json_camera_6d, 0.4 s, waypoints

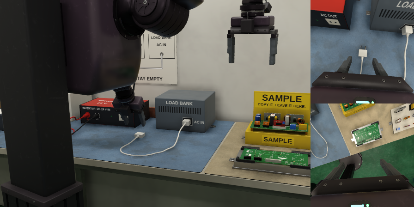R 274 -125 1051, 3 97 22, 81 11 -58, 110. L -81 73 1453, 21 73 65, 93 5 -36, 63. Base. Camera 468, -4 -97 -23
{"right": {"position": [0.274, -0.125, 1.051], "rotation": [0.585, -0.201, 0.786, 0.810, 0.105, -0.577], "gripper": 0.110}, "left": {"position": [-0.081, 0.073, 1.453], "rotation": [0.301, -0.679, 0.670, 0.930, 0.052, -0.365], "gripper": 0.063}, "base": [0.000, 0.000, 0.000]}

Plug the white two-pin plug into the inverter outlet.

{"right": {"position": [0.274, -0.125, 1.051], "rotation": [0.585, -0.201, 0.786, 0.810, 0.106, -0.576], "gripper": 0.110}, "left": {"position": [-0.063, 0.121, 1.492], "rotation": [0.304, -0.683, 0.664, 0.927, 0.052, -0.371], "gripper": 0.063}, "base": [0.000, 0.000, 0.000]}
